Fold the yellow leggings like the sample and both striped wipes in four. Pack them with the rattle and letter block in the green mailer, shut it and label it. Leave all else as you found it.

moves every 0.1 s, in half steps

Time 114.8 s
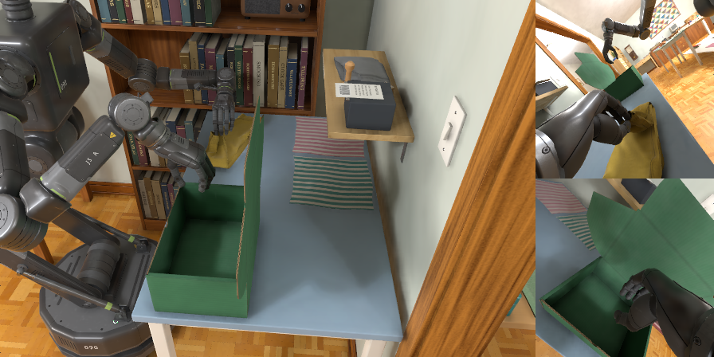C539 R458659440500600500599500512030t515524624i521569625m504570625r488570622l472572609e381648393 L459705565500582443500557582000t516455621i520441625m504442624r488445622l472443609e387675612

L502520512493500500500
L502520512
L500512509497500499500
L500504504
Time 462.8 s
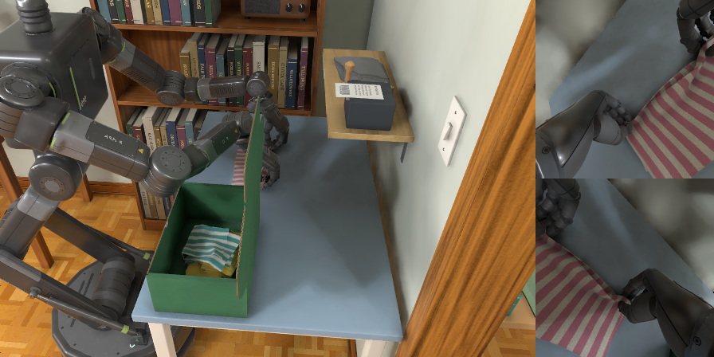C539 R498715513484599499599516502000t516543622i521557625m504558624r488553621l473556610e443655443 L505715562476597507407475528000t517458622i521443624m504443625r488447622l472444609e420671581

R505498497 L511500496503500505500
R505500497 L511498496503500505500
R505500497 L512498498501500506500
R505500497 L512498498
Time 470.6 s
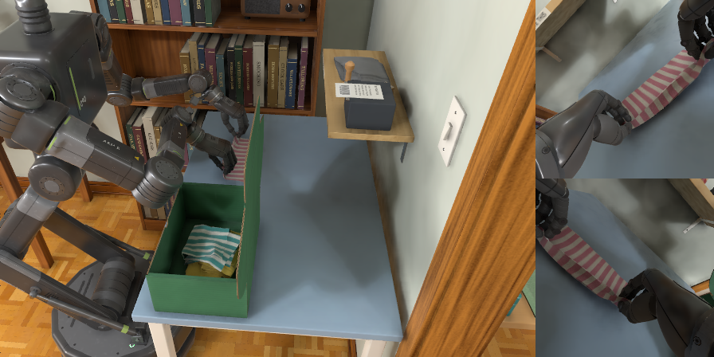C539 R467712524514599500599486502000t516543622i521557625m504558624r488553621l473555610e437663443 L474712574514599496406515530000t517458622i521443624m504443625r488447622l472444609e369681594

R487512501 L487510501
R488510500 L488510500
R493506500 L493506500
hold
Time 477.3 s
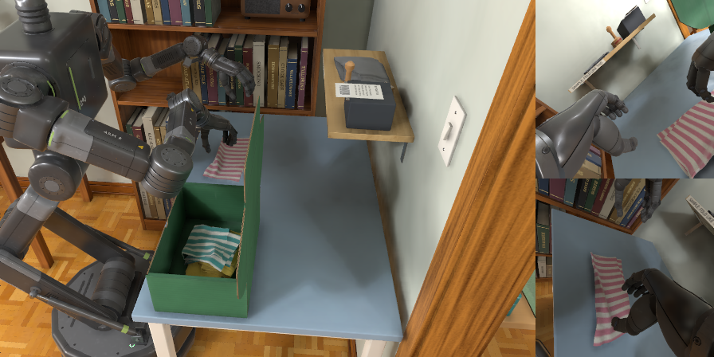C539 R461698535503600502573497569055t515512624i521582626m504582625r487582622l473585609e446650437 L478677583537592484416540537050t515486624i521421626m504421625r487420622l472418609e370672605

R516514523499464503500 L518468495
R516512523500464500500
R515512522500464500500 L499496498
R516512521500464500500 L499498498
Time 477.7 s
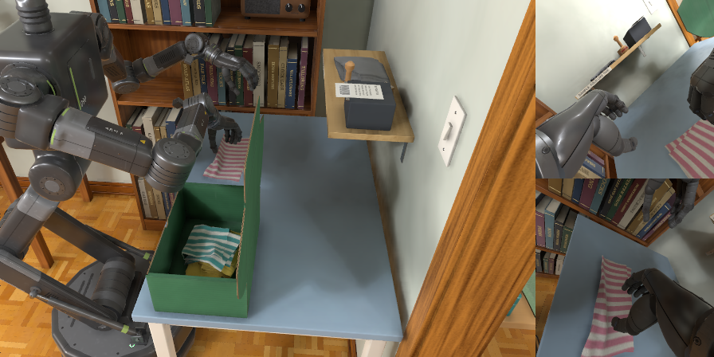C539 R465701541501600502550498586055t515512624i521582626m504582625r487582622l473585609e447647440 L481672583543588481419547536050t515486624i521421626m504421625r487420622l472418609e372673604

R516512521500464500500
R515514522500464500500
R515512522500464500500
R516510521500466500500e502486536
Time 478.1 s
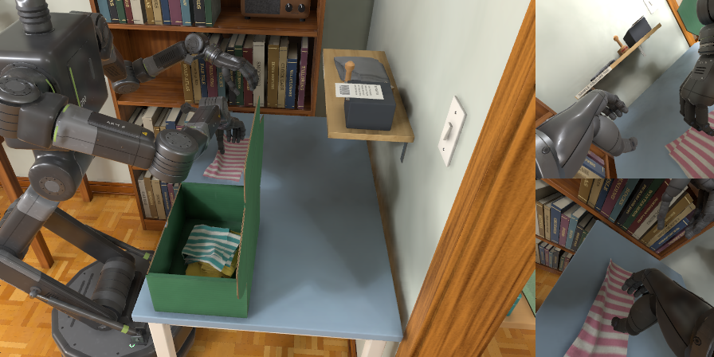C539 R468704545500600501528499596056t515512624i521582626m504582625r487582622l473585609e448644445 L481672583543588481419547536050t515486624i521421626m504421625r487420622l472418609e372673604

R511506515500478500500e500490525
R503502505502490499500e500496512
hold
hold
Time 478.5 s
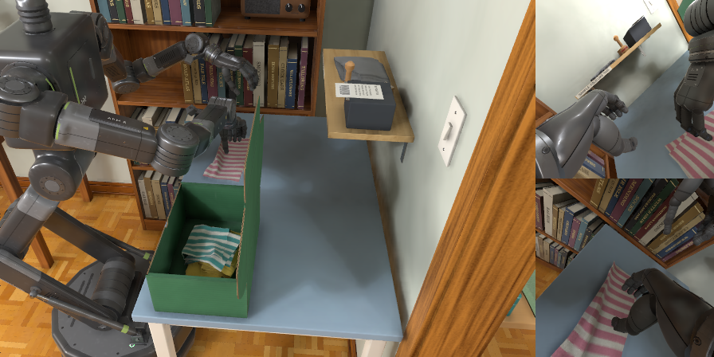C539 R469705548500600502518498598056t515512624i521582626m504582625r487582622l473585609e448643448 L481672583543588481419547536050t515486624i521421626m504421625r487420622l472418609e372673604

hold
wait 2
R499496498
hold
hold
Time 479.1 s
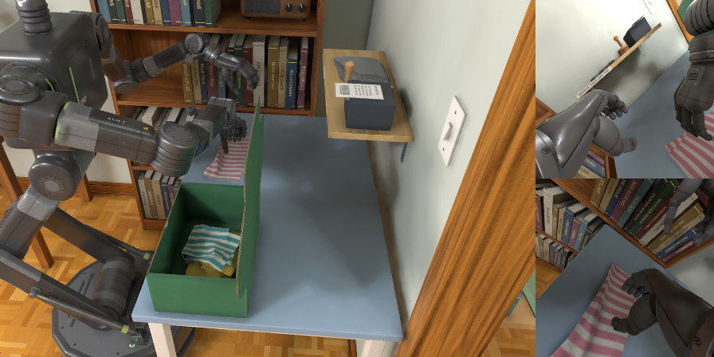C539 R469705547500600502518498598056t515512624i521582626m504582625r487582622l473585609e448643448 L481672583543588481419547536050t515486624i521421626m504421625r487420622l472418609e372673604

hold
R499508498t500498500i500501500m500501500r500502500l500501500
R502518499
R502526499
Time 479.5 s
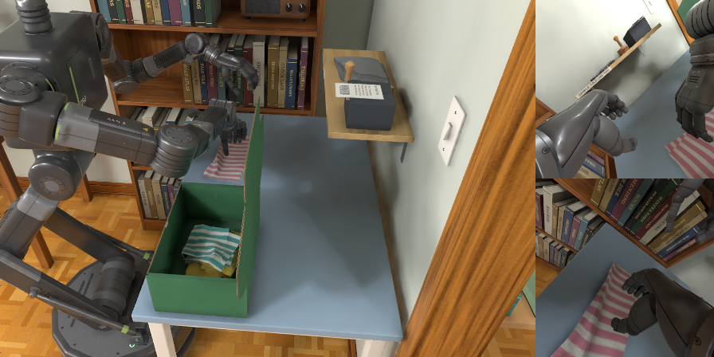C539 R470707547500600502518498598058t515510624i521583626m504583625r487584622l472586609e448644448 L481672583543588481419547536050t515486624i521421626m504421625r487420622l472418609e372673604

R503526498500502500500e489524509
R502526499e487528510
R502522499e487526510
R502514499e491516508
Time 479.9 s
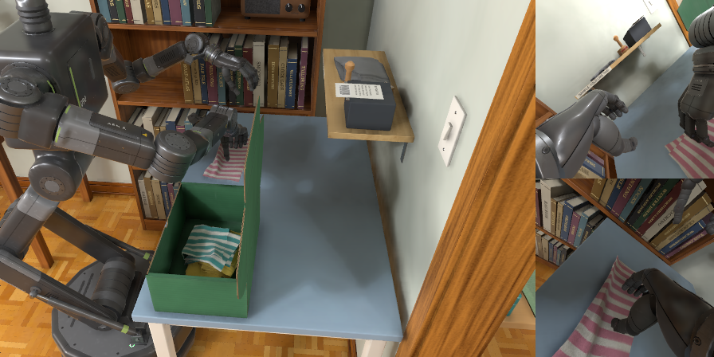C539 R470712548500600502519498598058t515510624i521583626m504583625r487584622l472586609e446649449 L481672583543588481419547536050t515486624i521421626m504421625r487420622l472418609e372673604

R502504499500500500500
hold
R499498498
hold
R499500498
R499504498
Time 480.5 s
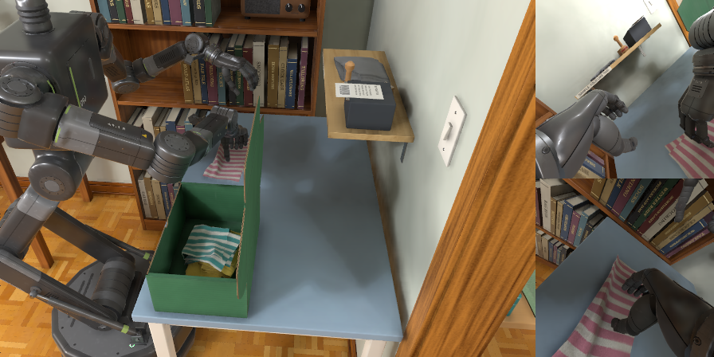C539 R471713548500600502519498598058t515510624i521583626m504583625r487584622l472586609e445650450 L481672583543588481419547536050t515486624i521421626m504421625r487420622l472418609e372673604

R499508498
R499508498
R499508498
R499508498
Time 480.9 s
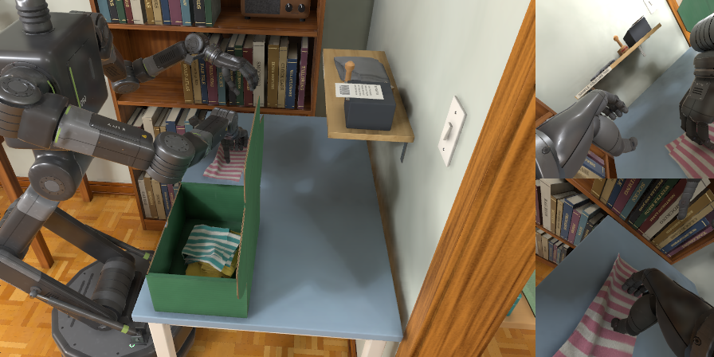C539 R471715548500600502519498598058t515510624i521583626m504583625r487584622l472586609e444650450 L481672583543588481419547536050t515486624i521421626m504421625r487420622l472418609e372673604

R499508498
hold
hold
Rt500502500i500498500m500498500r500498500l500498500
Rt501506500m500499500r500494500l500494500
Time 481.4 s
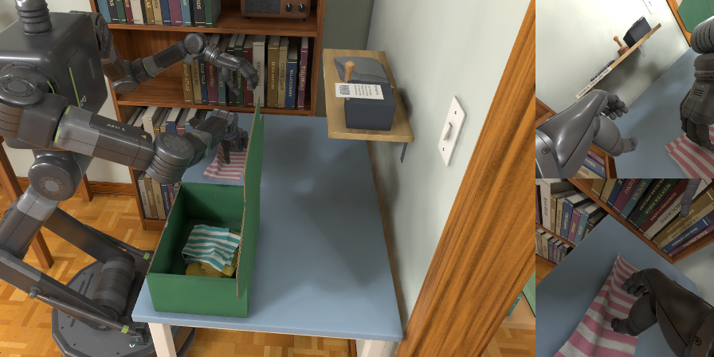C539 R471716548500600502519498598058t515510624i521583626m504583625r487584622l473585609e444651450 L481672583543588481419547536050t515486624i521421626m504421625r487420622l472418609e372673604

Rt501511500i500495500m500497500
Rt501515499i500494499m500496499r500495500l500496500
Rt501511499r500497500l500497500
Ri500496500m500496500r500495500l500495500
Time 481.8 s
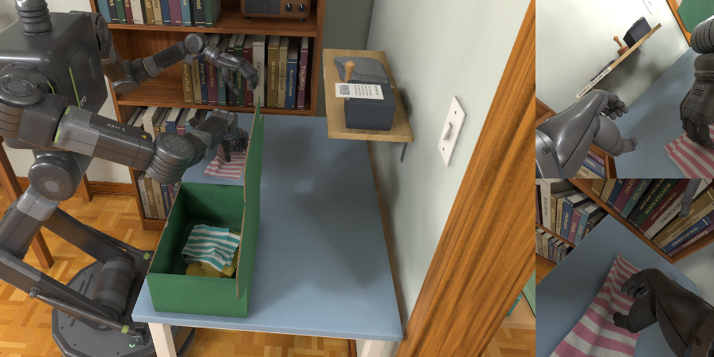C539 R471716548500600501519499598041t515521624i521576625m504579625r487577622l472579609e444651450 L481672583543588481419547536050t515486624i521421626m504421625r487420622l472418609e372673604

Rt500502500
Rt500499500i500500501r500499500l500499500
Rt500494501i500503500m500501500r500504500l500504500
Rt500492501i500505500m500503500r500506500l500507500
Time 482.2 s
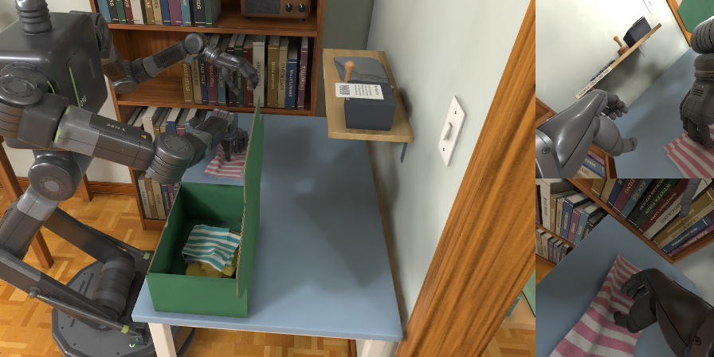C539 R471716548500600502519498598040t515521624i521576625m504577625r487575622l472577609e444651450 L481672583543588481419547536050t515486624i521421626m504421625r487420622l472418609e372673604

Rt499492501r500505500l500505500
Rt499492500r500503500l500503500
Rt500493500
Rt500494500
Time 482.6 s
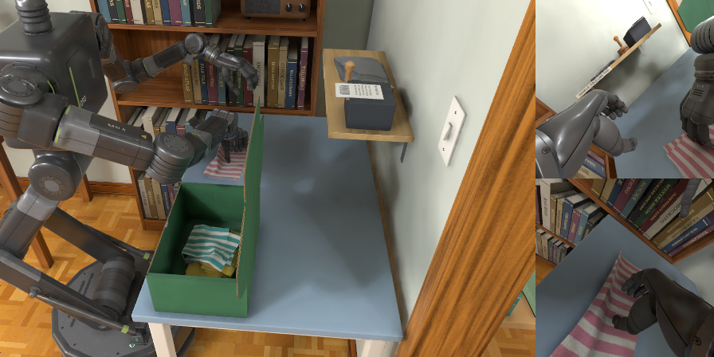C539 R471716548500600502519498598050t515515624i521580625m504580625r487580622l472582609e444651451 L481672583543588481419547536050t515486624i521421626m504421625r487420622l472418609e372673604

hold
Rt500496501
Rt500499500r500498500l500498500
Rt500506500i500497500m500499500r500494500l500494500
Rt501511499i500495500m500498500
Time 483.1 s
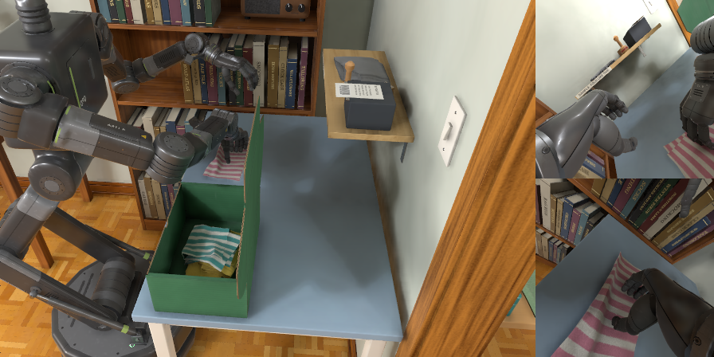C539 R471716548500600501519499598050t515514624i521578625m504579625r487576622l472578609e444651451 L481672583543588481419547536050t515486624i521421626m504421625r487420622l472418609e372673604

Rt501514498i500493499m500497499
Rt501512498i500494499m500496499r500497500l500497500
Rt500505500m500496500r500496500l500496500
Rt500500501r500496500l500496500
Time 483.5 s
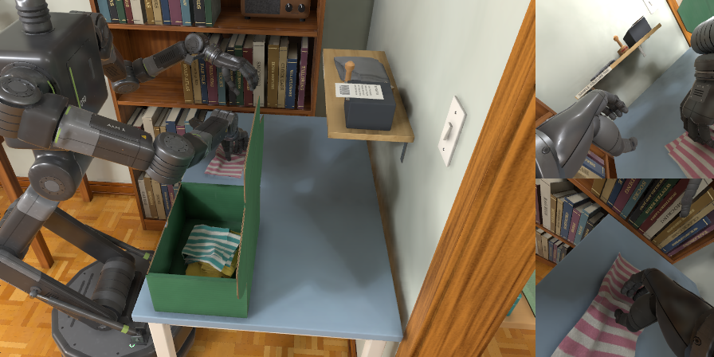C539 R471716548500600502519498598033t516526623i521572625m504575625r487572622l472574609e444651450 L481672583543588481419547536050t515486624i521421626m504421625r487420622l472418609e372673604

Rt500498501i500500501r500498500
Rt500495501i500502501m500501501r500502500l500502500
Rt500492501i500504500m500502500r500506500l500506500
Rt499491501i500504500m500502500r500506500l500506500
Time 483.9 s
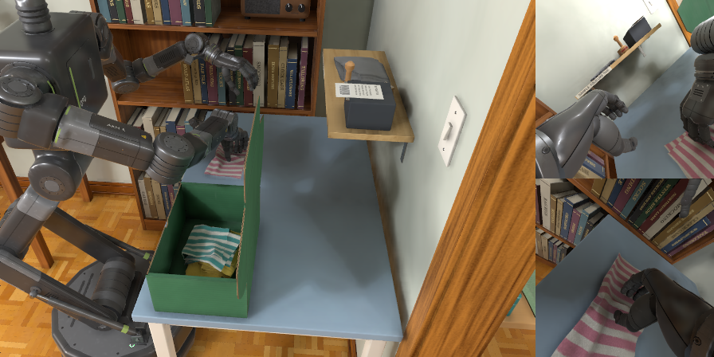C539 R471716548500600502519498598037t515523624i521574625m504575625r487575622l472577609e444651450 L481672583543588481419547536050t515486624i521421626m504421625r487420622l472418609e372673604

Rt499492501m500502500
Rt500493501
Rt500493500
Rt500494500
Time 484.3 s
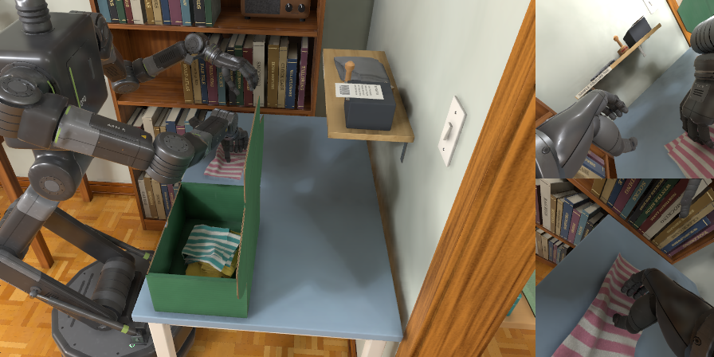C539 R471716548500600502519498598045t515517624i521576625m504577625r487577622l472579609e444651450 L481672583543588481419547536050t515486624i521421626m504421625r487420622l472418609e372673604

Rt500499500i500499500m500498500r500499500l500499500
Rt500505500i500498500m500499500r500495500l500495500
Rt501510500i500496500m500498500
Rt501515498i500494499m500498499r500496500
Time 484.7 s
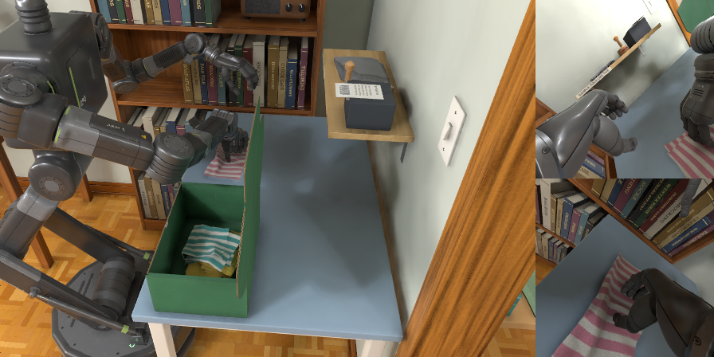C539 R471716548500600501519499598038t515521624i521573625m504575625r487572622l472574609e444651450 L481672583543588481419547536050t515486624i521421626m504421625r487420622l472418609e372673604

Ri500494499m500497499r500497500l500497500
Rt500506499m500497500r500496500l500496500
Rt500500501i500499500r500496500
Rt500498501l501497500
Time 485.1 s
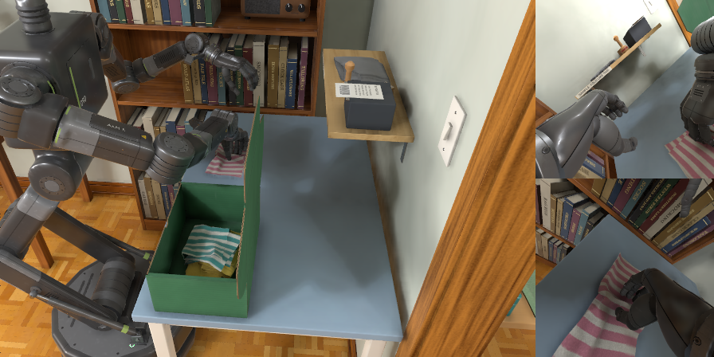C539 R471716548500600502519498598026t516530623i521569625m504572625r487568622l472570609e444651450 L481672583543588481419547536050t515486624i521421626m504421625r487420622l472418609e372673604

Rt500496501i500501501r500501500l501500500
Rt499493501i500503501m500501500r500504500l500504500
Rt499491501i500504500r500506500l500506500
Rt500491501i500504500l500505500
Rt500492501
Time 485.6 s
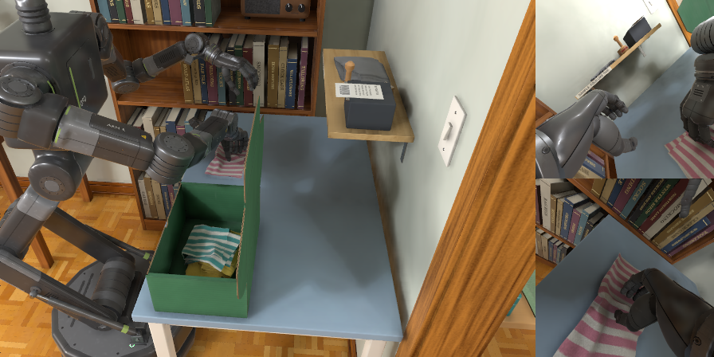C539 R471716548500600502519498598034t515524624i521573625m504573625r487573622l473575609e444651450 L481672583543588481419547536050t515486624i521421626m504421625r487420622l472418609e372673604

Rt500493501
Rt500494501
Rt500498500i500498500m500499500r500499500l500499500
Rt500504500r500495500l500495500
Rt501509499i500496500
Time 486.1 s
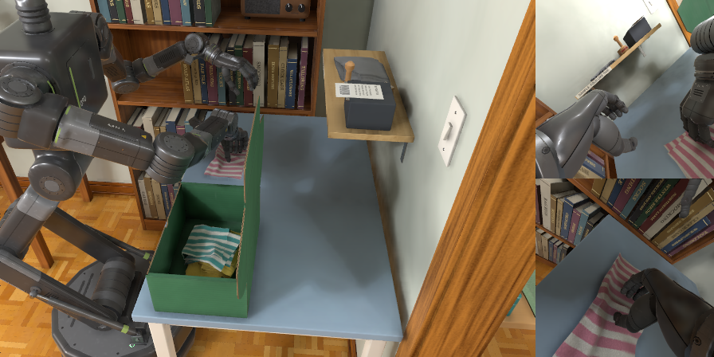C539 R471716548500600502519498598036t515521624i521572625m504572625r487572622l473574609e444651450 L481672583543588481419547536050t515486624i521421626m504421625r487420622l472418609e372673604

Rt501514498i500495499m500498500
Ri500495499m500497500r500498500l500498500
Rt500505499r500497500l500497500
Rt500499500i500499500m500498500r500496500l500496500
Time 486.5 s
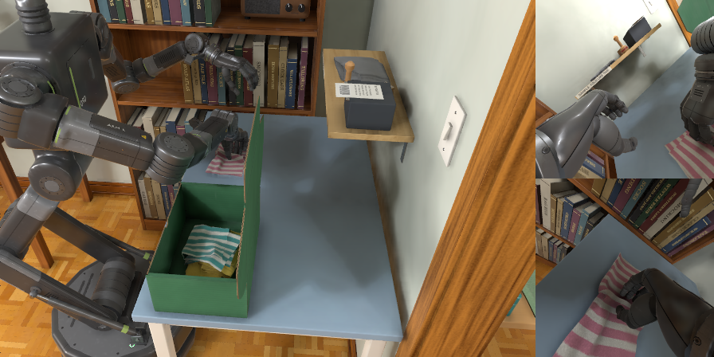C539 R471716548500600502519498598020t516533622i521567624m504570625r487568622l473570609e444651450 L481672583543588481419547536050t515486624i521421626m504421625r487420622l472418609e372673604

Rt500497501
Rt500496501i500501500r500500499l500500501
Rt499493502i500502501m500501501r500504500l500504500
Rt499492502i500503501r500506500l500505500
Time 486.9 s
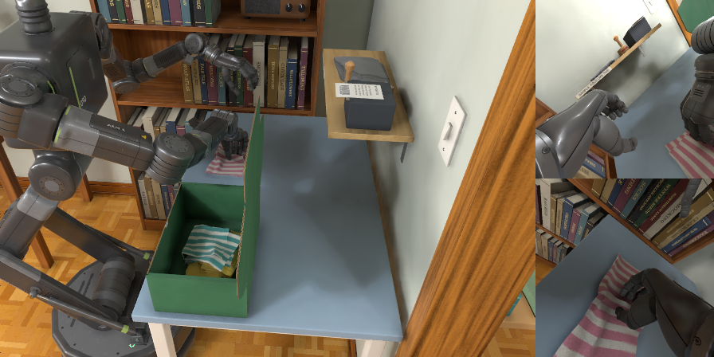C539 R471716548500600502519498598024t515530623i521569625m504569625r487568621l472570609e444651450 L481672583543588481419547536050t515486624i521421626m504421625r487420622l472418609e372673604

Rt499492502
Rt500492501m500501500l500502500
Rt500492501
hold
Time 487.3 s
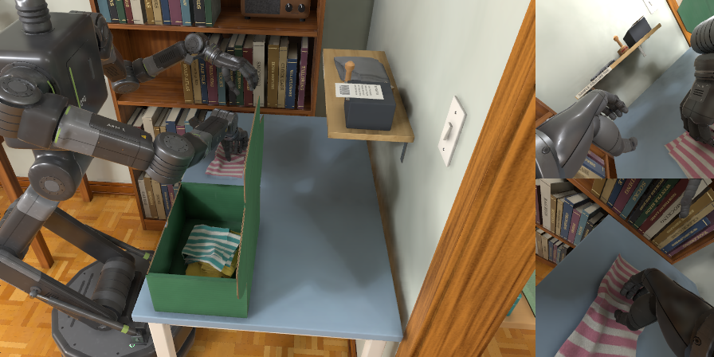C539 R470716548500600502519498598031t515525624i521570625m504570625r487571621l472573609e444651450 L481672583543588481419547536050t515486624i521421626m504421625r487420622l472418609e372673604

Rt500494500
Rt500494500
R498502497497500499500
R499502498492500502500t500496501
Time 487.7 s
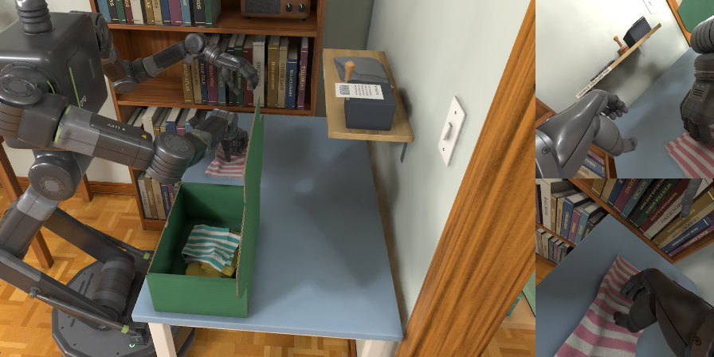C539 R470716548500600501519499598034t515521624i521570625m504570625r487571621l472573609e444651451 L481672583543588481419547536050t515486624i521421626m504421625r487420622l472418609e372673604

R499502498490500503500t500499500i500499500r500497500l500497500
Rt501507499i500497499m500498499r500494500l500494500
Rt501513498i500494499m500497499
Rt501513498i500494499
